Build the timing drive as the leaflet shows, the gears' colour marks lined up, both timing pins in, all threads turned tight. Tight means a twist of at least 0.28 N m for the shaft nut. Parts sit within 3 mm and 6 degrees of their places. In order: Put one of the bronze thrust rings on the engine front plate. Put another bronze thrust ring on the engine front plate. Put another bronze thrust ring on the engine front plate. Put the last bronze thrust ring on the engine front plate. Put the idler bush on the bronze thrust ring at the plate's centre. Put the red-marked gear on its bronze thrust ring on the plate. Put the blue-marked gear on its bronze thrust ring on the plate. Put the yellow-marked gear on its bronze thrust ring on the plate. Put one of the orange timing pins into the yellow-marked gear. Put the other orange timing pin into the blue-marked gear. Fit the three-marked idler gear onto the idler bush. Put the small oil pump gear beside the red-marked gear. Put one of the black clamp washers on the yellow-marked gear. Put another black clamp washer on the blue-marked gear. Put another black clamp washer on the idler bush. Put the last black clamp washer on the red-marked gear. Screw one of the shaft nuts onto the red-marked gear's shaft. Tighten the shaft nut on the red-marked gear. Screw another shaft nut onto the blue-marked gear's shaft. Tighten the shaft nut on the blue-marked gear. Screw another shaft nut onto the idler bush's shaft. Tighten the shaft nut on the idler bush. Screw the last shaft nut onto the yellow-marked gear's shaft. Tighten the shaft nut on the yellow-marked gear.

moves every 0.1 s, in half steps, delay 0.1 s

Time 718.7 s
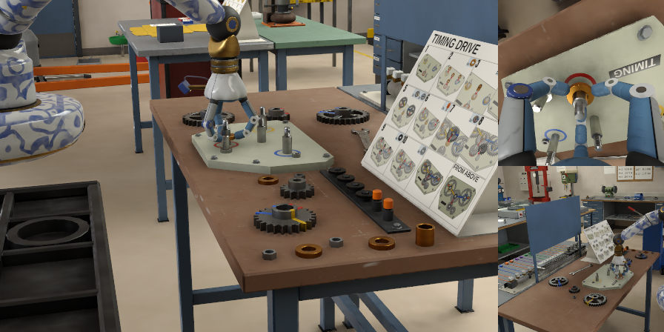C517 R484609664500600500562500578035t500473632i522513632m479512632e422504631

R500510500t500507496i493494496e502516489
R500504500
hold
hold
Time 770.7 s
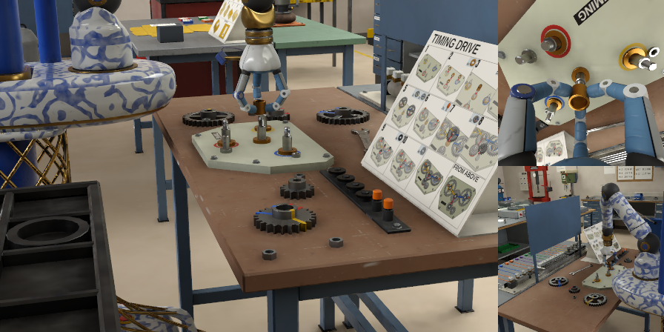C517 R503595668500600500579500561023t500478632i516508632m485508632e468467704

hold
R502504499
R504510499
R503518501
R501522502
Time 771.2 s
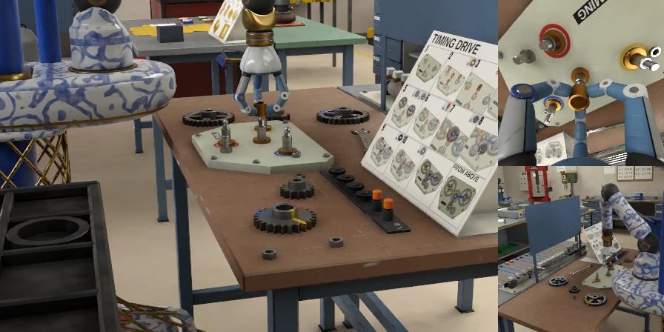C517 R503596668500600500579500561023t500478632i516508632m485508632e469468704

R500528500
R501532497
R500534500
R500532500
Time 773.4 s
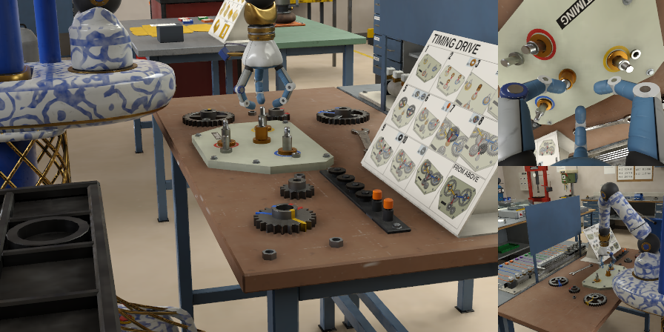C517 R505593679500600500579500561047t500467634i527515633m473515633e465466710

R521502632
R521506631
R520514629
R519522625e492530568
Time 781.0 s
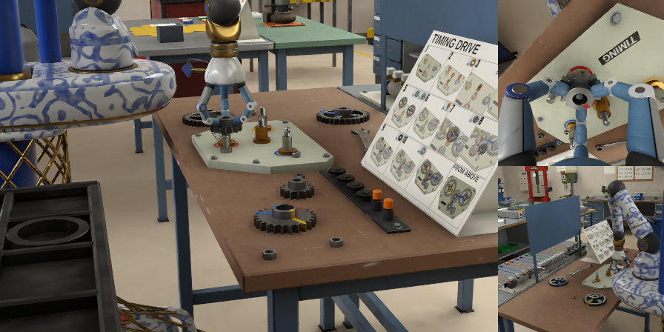C517 R483601664500600500582500558034t500473631i520513631m480512631e465465694

R500520500
R500514500
R502508499
hold
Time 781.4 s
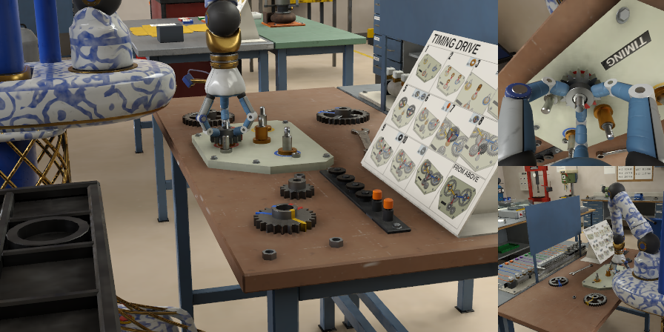C517 R483606664500600500582500558034t500473631i520513631m480512631e468468690

hold
R500498500
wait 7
Rt500511495i485492490m515493491
R500500500t500505498i492496496m507497497
R500502500t500499500i499500500m501500500
Ri501500500m499500500
R500498500t500498500i501501500m499501500
R500486500t500498500i502501500m498501500
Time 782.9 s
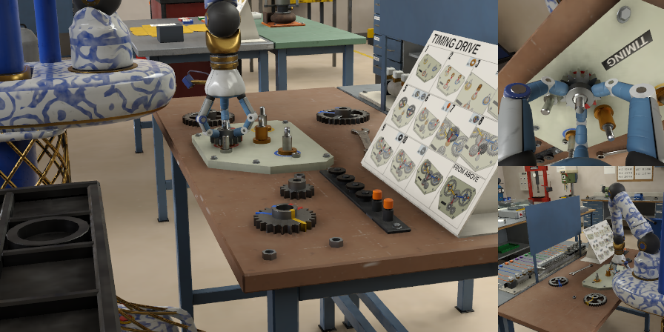C517 R484607664500600500582500558037t500472632i522513632m479513632e468468690

R500466500t500497500i502501500m497501500
R501442502t500496502i506503502m494503502
R508428510
R542448542t500498502m496502502
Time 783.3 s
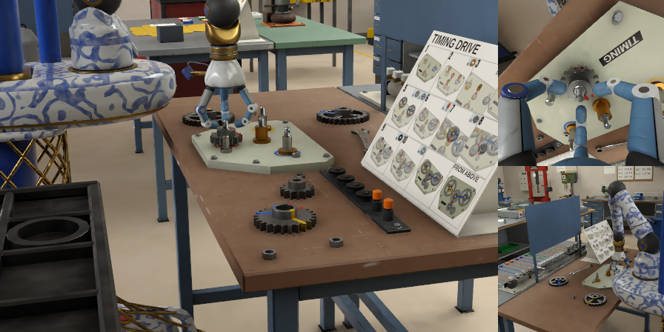C517 R484600664500600500582500558044t500468632i525515632m475514632e464464695

R581476580
R600496596t500500501e522524581
R598500597e525530576
R595500594e522532569
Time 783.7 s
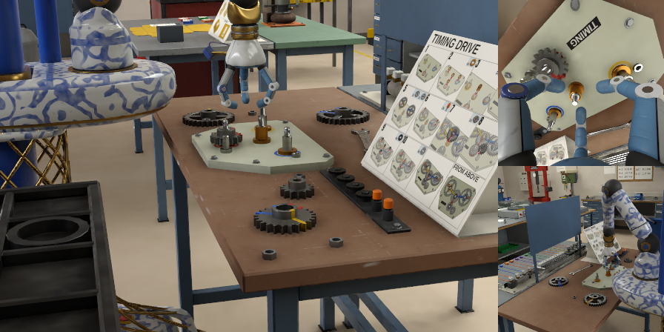C517 R497593677500600500582501558050t500466634i528517634m472516634e463464709

R595500596e522536562
R595506596e524542557
R597510593e529548551
R597514593e531554546
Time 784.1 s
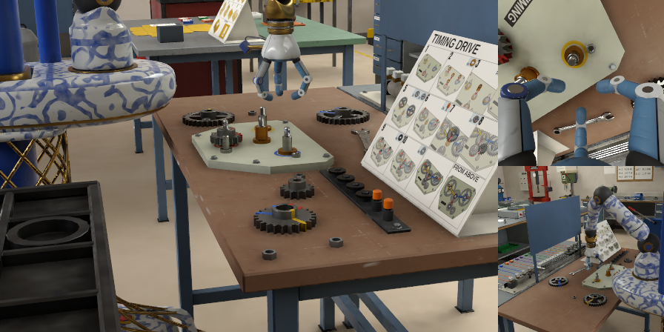C517 R517593697499600500582501558050t500466635i528517634m472516634e468472723

R595516594e532560544
R594516592e532564537
R591516589e532568531
R581518580e531568523
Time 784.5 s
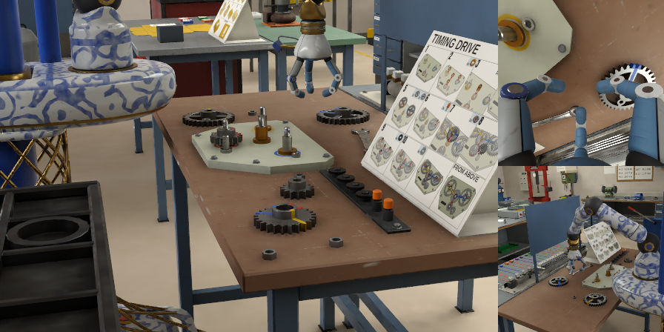C517 R537596717499600499582501558050t500466635i528517634m472516634e474485733

R571522568e531566515
R557526552e526560508
R543528538
R528522524
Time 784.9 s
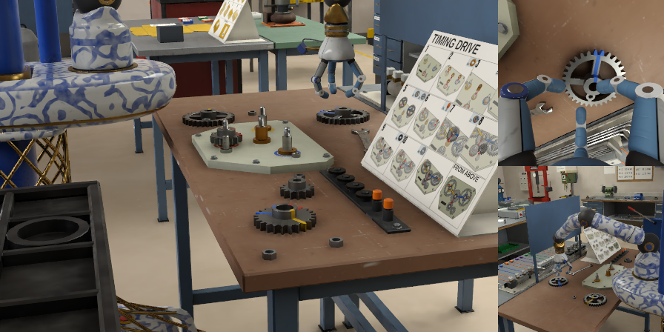C517 R552601732499600499582501558050t500466635i528517634m472516634e481499737

R517514513
R508506506
hold
hold
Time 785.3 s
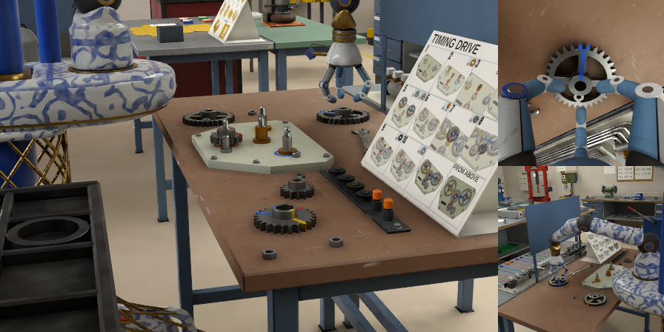C517 R556604736500600500582500558050t500466635i528517634m472516634e483505737

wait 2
R500500500
R500502500
R500512500
R499524498
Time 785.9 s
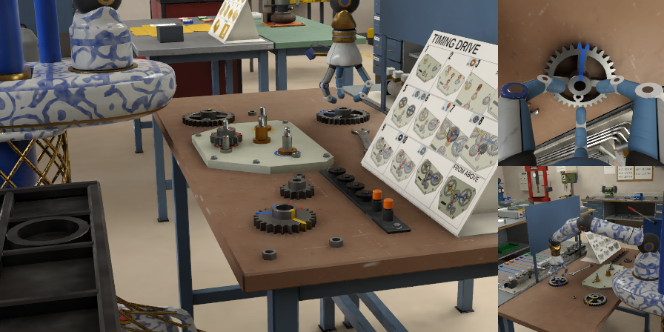C517 R556604736500600500582500558050t500466635i528517634m472516634e483505737

R499532498
R499532498t500503498i498498499m502499499
R500524500t500506498i496497499m504498499
R500518500
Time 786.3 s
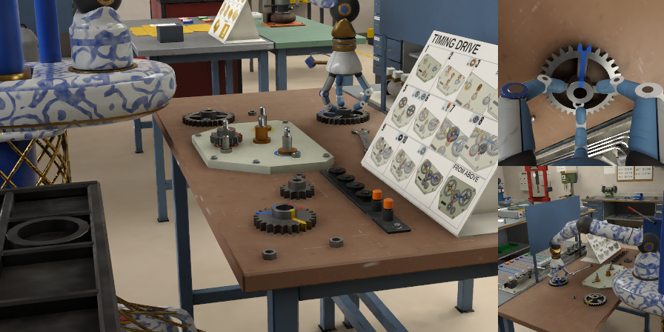C517 R556610735500600500582500558049t500467634i528517634m472516634e484508737

R500508500i496498499
Rt500496501i495497500m505497500
Ri495497500
Ri500500499m505497500
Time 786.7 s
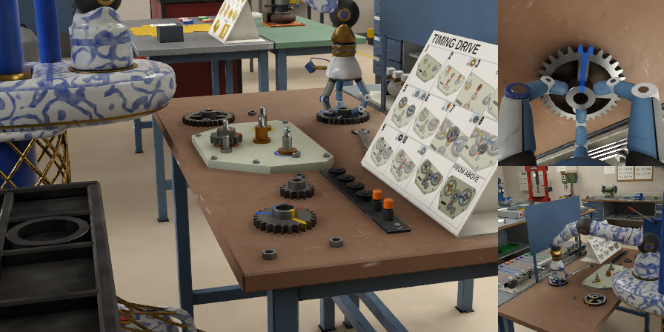C517 R556612735500600500582500558041t500470633i524514633m476514633e485510737

Rt500503498i496498497m504497497
Rt500510496i488493493m512493492
Rt500515493i481489488m518490487
Rt500513494i480489487m519489486
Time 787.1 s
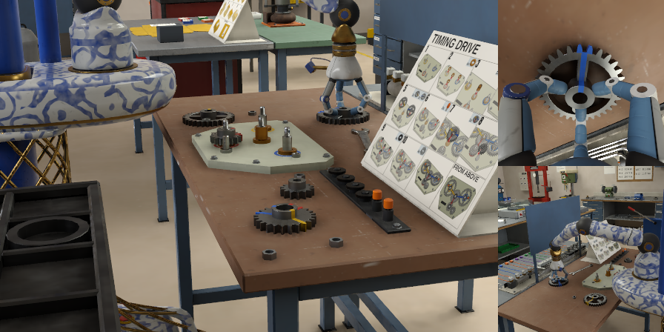C517 R556613736500600500582500558037t500471632i522513632m479512633e485510737

R497496499
R497484499
R490468497
R470456494t500512493
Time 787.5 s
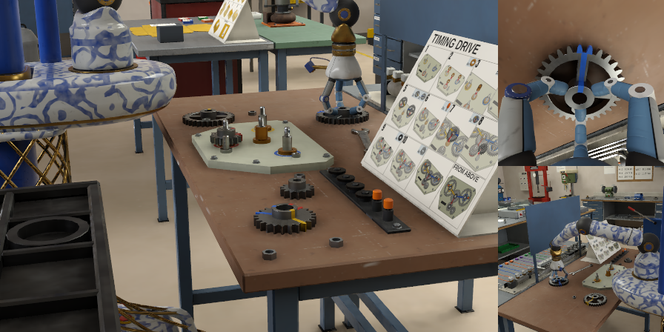C517 R555612735500600500582500558036t500472633i521512632m479512632e485509737

R449448486
R442454485
R447464487e466448512
R461478491e476468511
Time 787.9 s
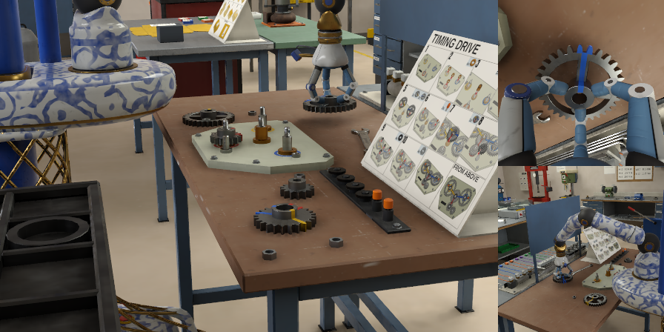C517 R545603733500600501582499558036t500471632i521512632m479511632e479496738

R476484493e487482505
Re494492502
R497492499
R498492501
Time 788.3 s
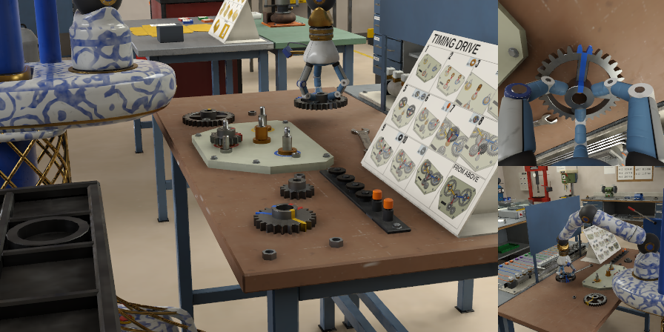C517 R541602732500600500582500558036t500471632i521512632m479511632e475492740

hold
Rm519491487
B499496500
B498490500
B496483500
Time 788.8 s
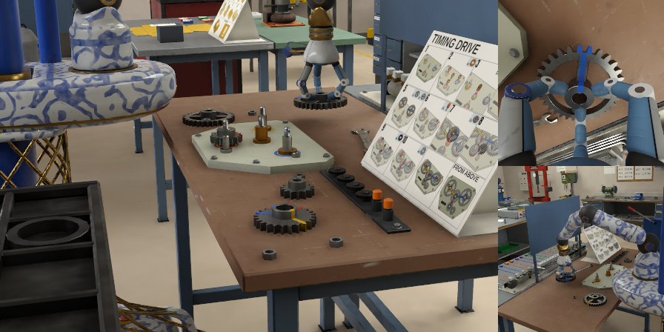C517 R541602732500600500582500558036t500471632i521512632m479512632e475492739

B495476500
B494469500
B493463500
B491458500
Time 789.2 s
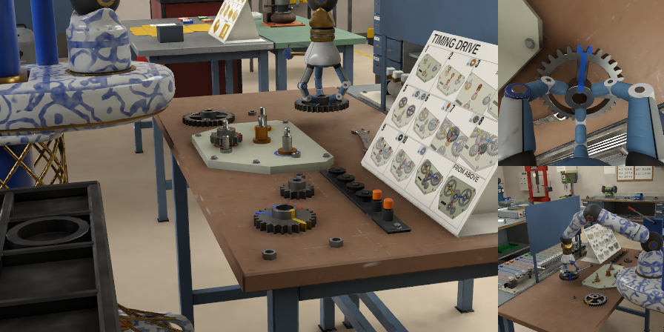C517 R541602722500600500582500558036t500471632i521512632m479512632e475492729

B490453500
B489449500
B488445500
B488444500
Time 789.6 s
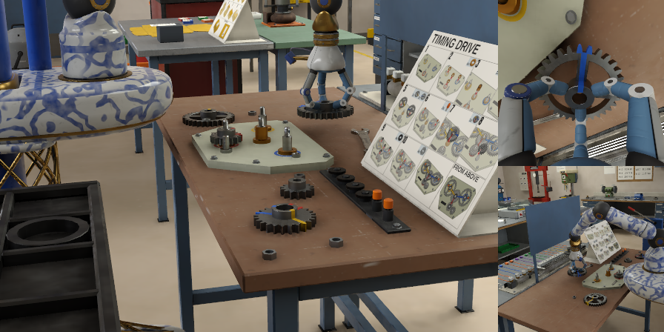C517 R542602702500600500582500558036t500471632i521512632m479512632e476492710

B488443500
B488442500
B488444500
B489445500
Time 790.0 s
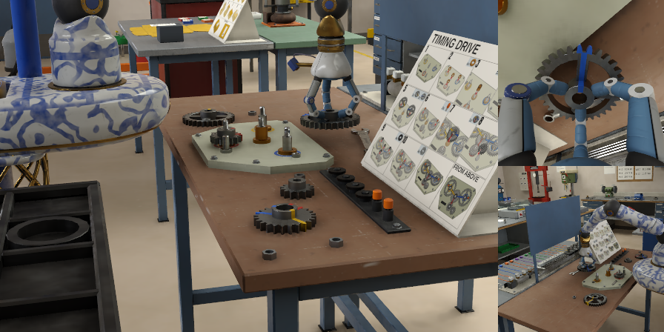C517 R542602677500600500582500558036t500471632i521512632m479512632e476492685

B489449500
B490452500
B491457499
B492462500
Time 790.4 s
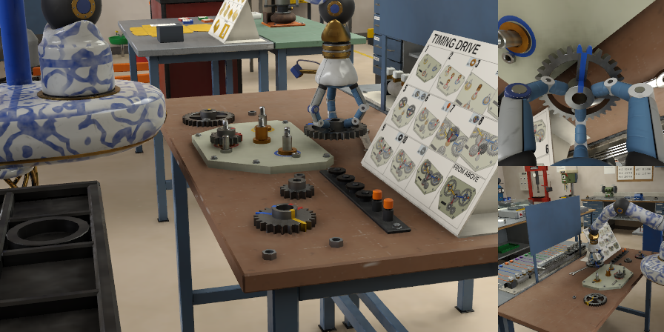C517 R542602655500600500582500558036t500471632i521512632m479512632e476492663

B493468500
B495474500
B496482500
B497489500
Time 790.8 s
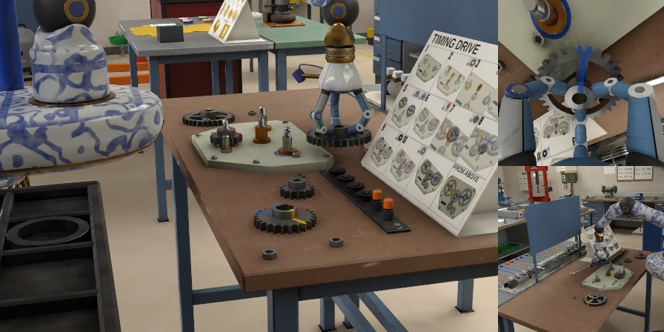C517 R542602641500600500582500558036t500471632i521512632m479512632e476492649

hold
Ri480491486m519491487
hold
hold
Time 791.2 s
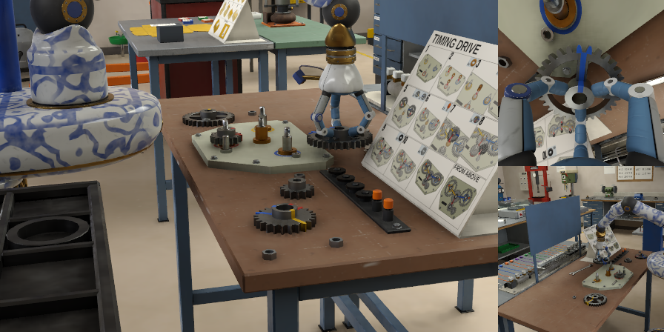C517 R542602638500600500582500558036t500472632i521512632m479512633e476492646

hold
hold
R494480500500510500500
R486462503500520500500
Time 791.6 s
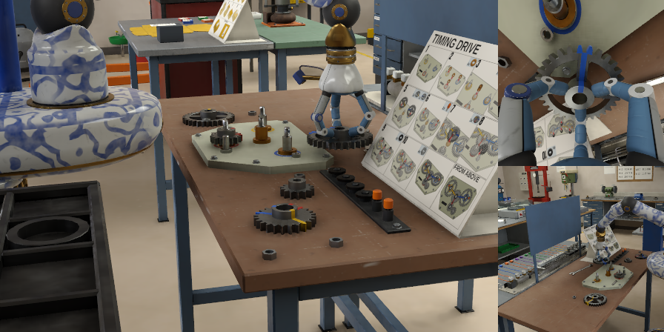C517 R542601638500600500582500557036t500472632i521512632m479512633e476492646

R464446506500526500500
R440442511500530500500
R421458515500536500500
R412478516498538501500
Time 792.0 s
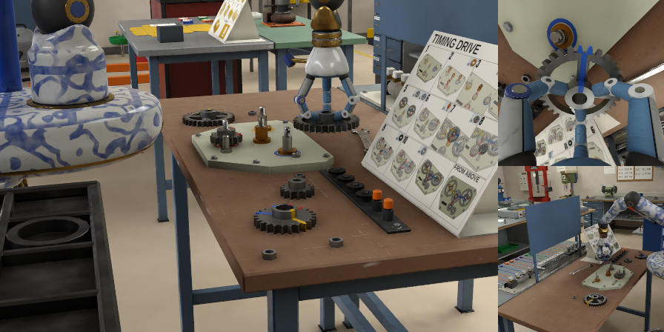C517 R533592640501600501592499539036t500472632i521513632m479512633e469483648

R422494515498536501500e448474527
R438500511501534502500
R458502506501530502500
R473500503499524503500
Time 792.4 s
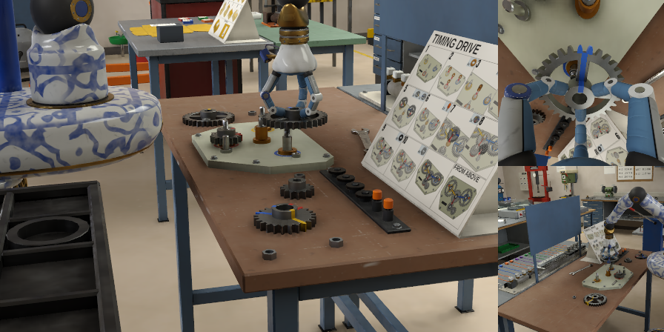C517 R519592643501600500599499514036t500472632i521513632m479512633e458476652

Rm520492487
R496494501500504500500
hold
hold
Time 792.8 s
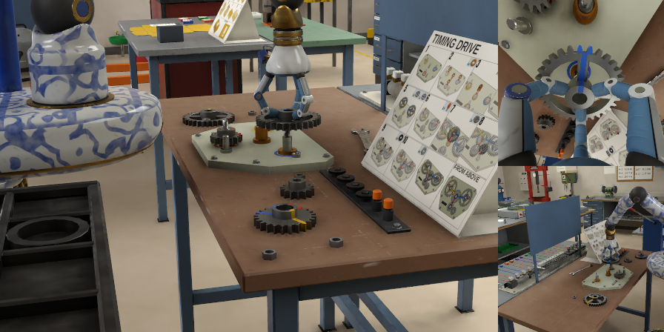C517 R516592643500600500600500506036t500472632i521513632m479512633e456476654

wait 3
R497494499
hold
hold
R499494498
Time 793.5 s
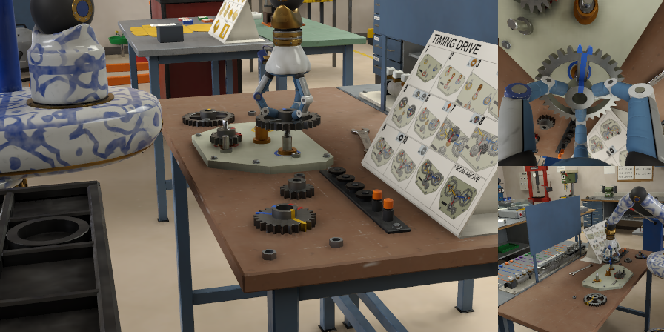C517 R516592643500600500600500506036t500472632i521513632m479512633e456476654

hold
hold
R496500501
R494506502500498500500
R496516499
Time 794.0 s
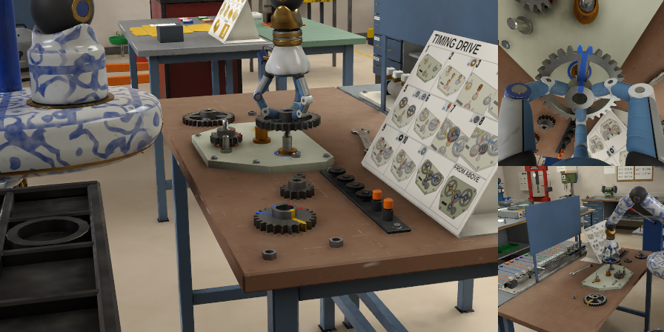C517 R516593643500600500600500506036t500472632i521513632m479512633e456476654

R497524499
R500530500
R500534500
R499530498
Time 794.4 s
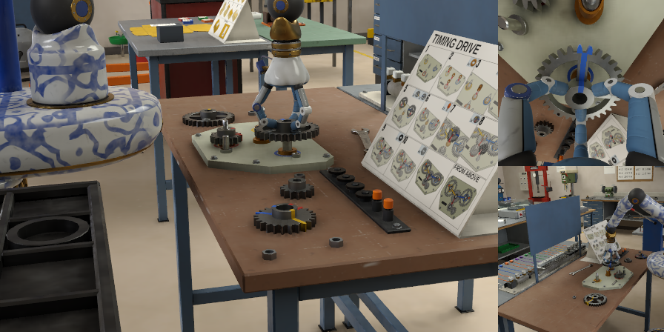C517 R515599643500600500600500507036t500472632i521513632m479512633e459479654

R497524499
R497514499500500500500
R500508500
hold
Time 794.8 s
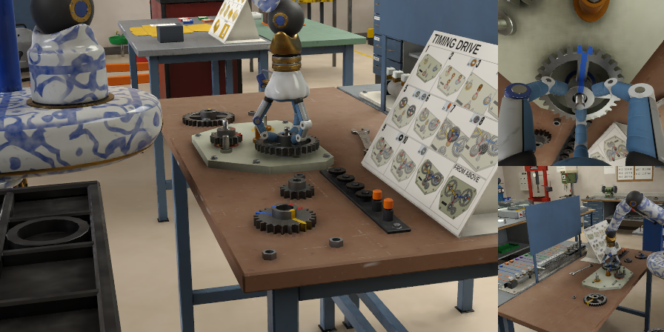C517 R515606643500600500600500507036t500472632i521513632m479512633e462482655

hold
R497494499
hold
R499500498t500509495i484492489m516494491
Rt500503499i494497497m506498498
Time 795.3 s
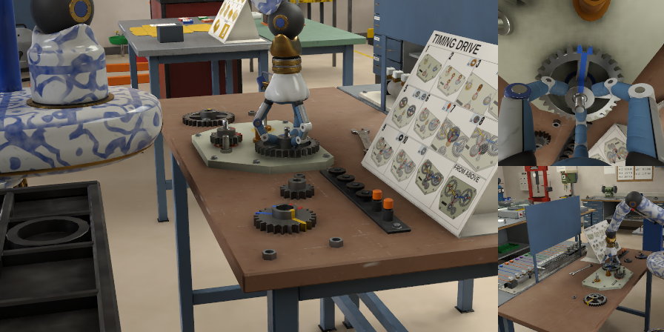C517 R515606643500600500600500507036t500472632i521513632m479512633e462483655

R500498500t500499500i500500501m499500500
Rt500499500i501500500
R498496501t500498500i501501500m499501500
R497484499t500498499i501501499m499501499
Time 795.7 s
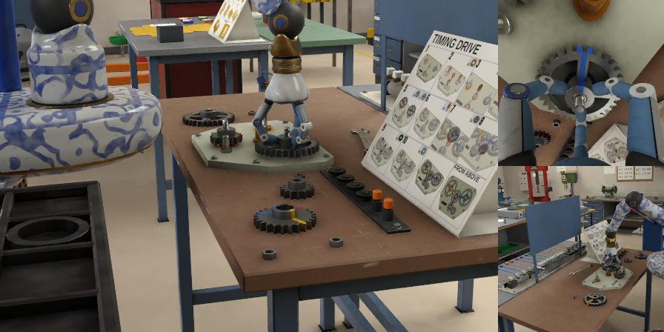C517 R515606643500600500600500507039t500470633i523513633m477513633e462483655

R500468500t500496501i504503499m496503499
R498446501i507504501m493504501e470474500
R495432510t500499502i505503502m495503502e458468502
R477448548i503501502e448474516
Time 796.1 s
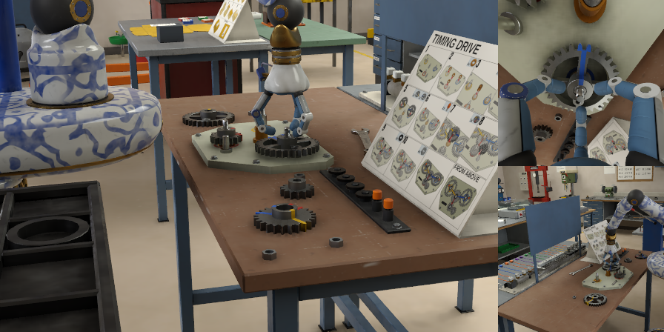C517 R515600643500600500600500507048t500466633i527516633m474516633e459479654

R458476591e442488533
R447494614e439500543
R445498615e441506542
R447500614e443510541
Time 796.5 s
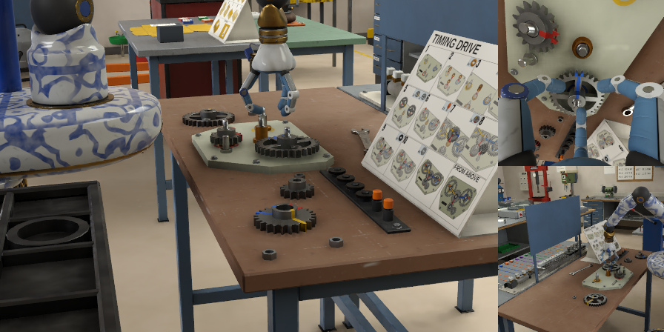C517 R508593659500600500600500507052t500467634i530517635m471517634e447476660

R447500614e446514538
R445500615e447516536
R445500615e451520534
R447504614e454526533
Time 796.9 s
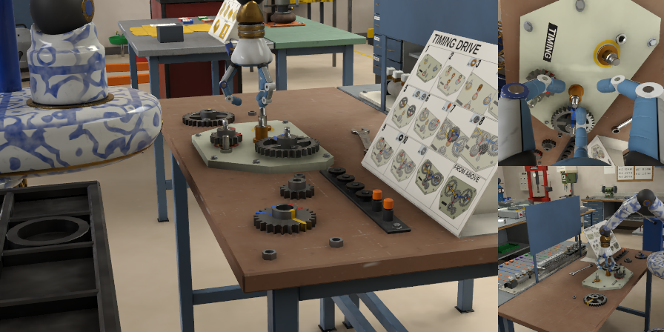C517 R497593683500600499600500507052t500467634i530517635m471517635e435478668

R448510612e459532534
R446514612e463538534
R446516612e467542533
R448516610e471546532
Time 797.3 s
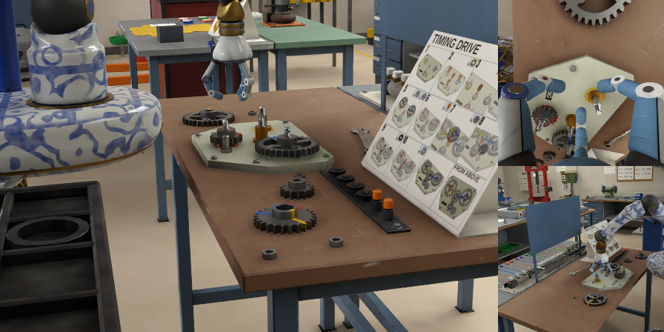C517 R485595706500600499600500507052t500467634i530517635m471517635e426485676

R452516604e476548530
R456518592
R464522578
R474526560
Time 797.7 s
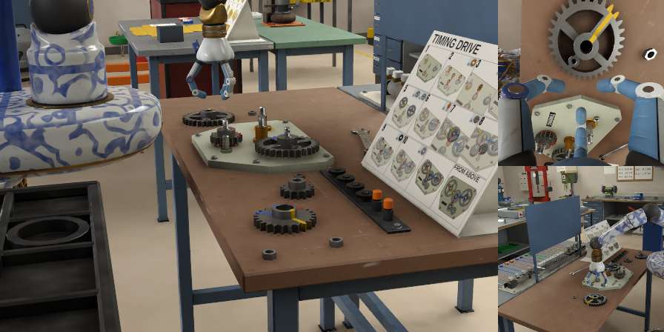C517 R475598728500600499600500507052t500467634i530517635m471517635e421496682

R480526545
R487520530
R493512517
R498506507
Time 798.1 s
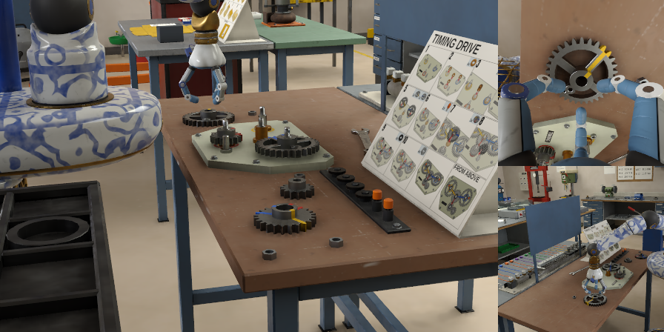C517 R470603739500600499600500507052t500467634i530517635m471517635e420504686

hold
hold
R500498500
hold
hold
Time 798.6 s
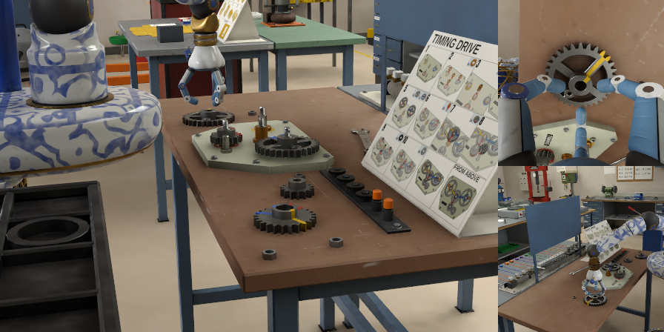C517 R469604740500600500600500507052t500467634i530517635m471517635e421505686

hold
R500512500
R500524500
R500532500
R498532501t500504498i497498498m502498498
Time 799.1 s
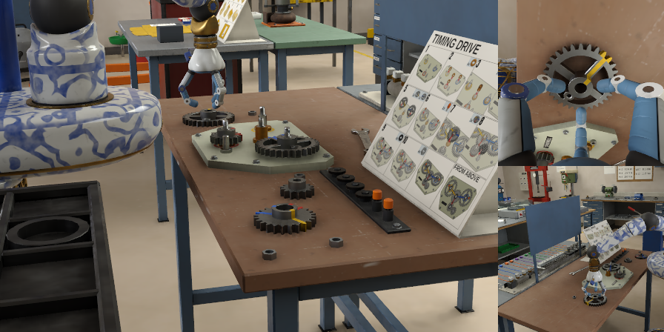C517 R469607740500600500600500507052t500467634i530517635m471517635e421506686

R497526499t500506498i495497498m504497498
R500516500m504497499
R500506500t500501500i496498500m504498500
Rt500497501i495497500m505498500
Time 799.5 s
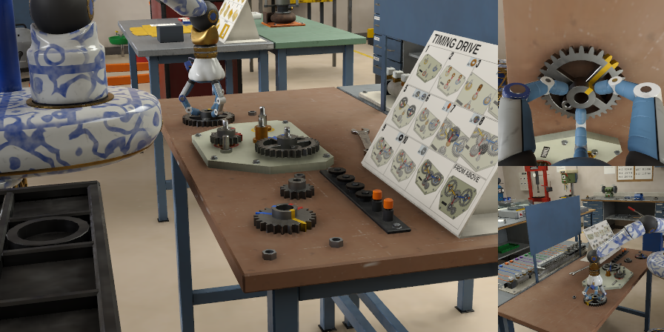C517 R469612740500600500600500507043t500472632i526515633m474515633e422509687

Rt500495502m505497500
Rt500503499i499499499m501499499
Rt500511496i492496495m508495495
Rt500516493i484492490m515492490
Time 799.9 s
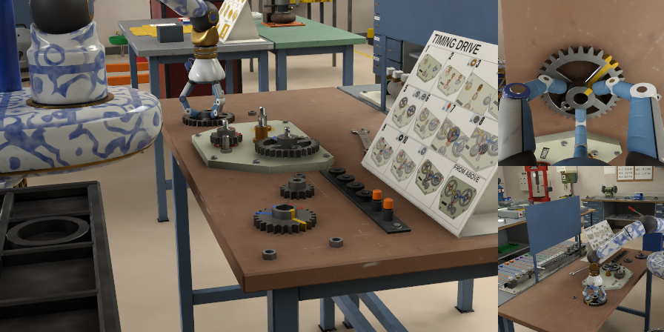C517 R469612740500600500600500507041t500469634i524513633m477513634e422509687

Rt500516492i480489486m520489486
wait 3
R502498499
R502496499
hold
hold
R502488499500496500500
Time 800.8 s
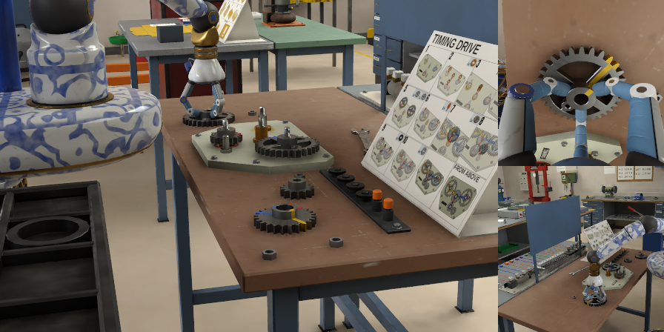C517 R469613740500600500600500507036t500475632i523513632m478513632e422509687

R504480499500490500500
R508468493500470500500e497478492
R511460483500450500500
R523452469500434500500
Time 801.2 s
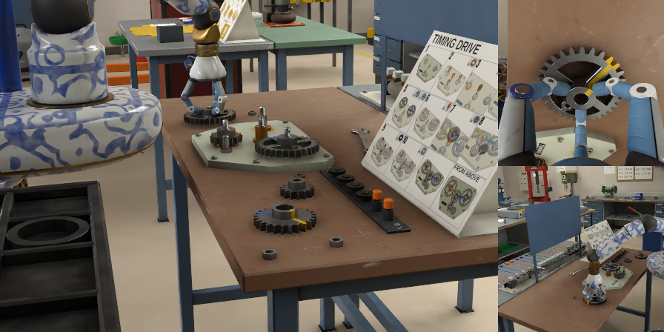C517 R470610739500600500599500517036t500475633i522513632m478513632e422507686

R535454456500426500500
R544456444500418500500
R546458437500410500500
R547456435500404500500e539446465
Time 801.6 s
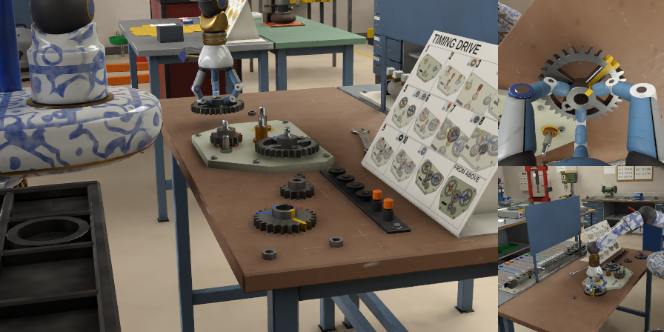C517 R477602731500600500576500565036t500475633i522513632m478513632e427497682

R549456434500400500500
R549458436498396501500
R549458436498394501500
R548460437498394501500
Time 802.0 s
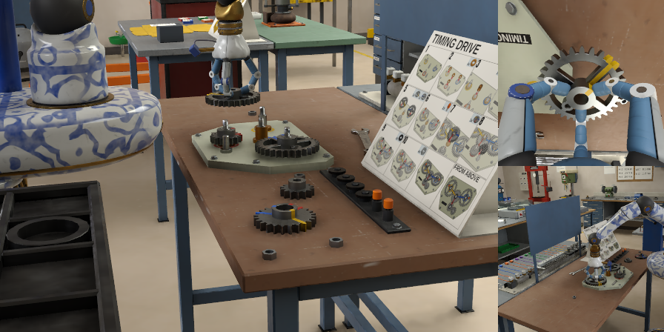C517 R487594717500600500514500599036t500475633i522513632m478513632e436485673

R543466440500394500500
R541476447500396500500e540476458
R536488451498398501500
R530500460498402501500t500514491i481490487m520490487
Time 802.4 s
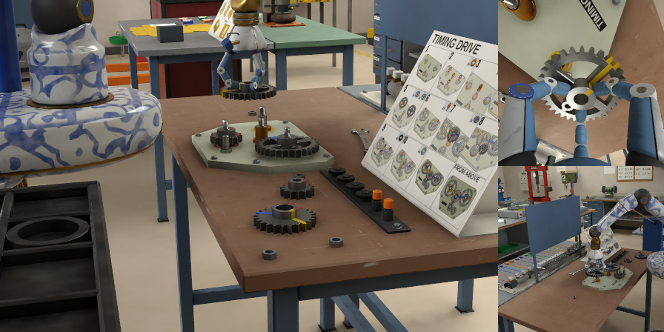C517 R496589705500600500441500581036t500475633i522513632m478513632e446478663

R526506465500408500500
R520508472500418500500
R514506478500424500500
R510504486500432500500
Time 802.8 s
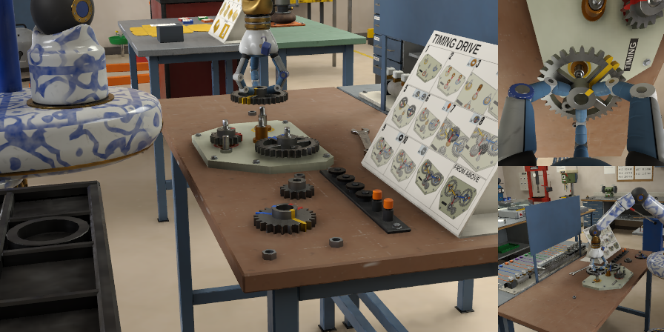C517 R502591698500600500404500527036t500475632i522513632m478513632e454477656

R506500492500444500500e514502491
R502496495500468500500
hold
hold
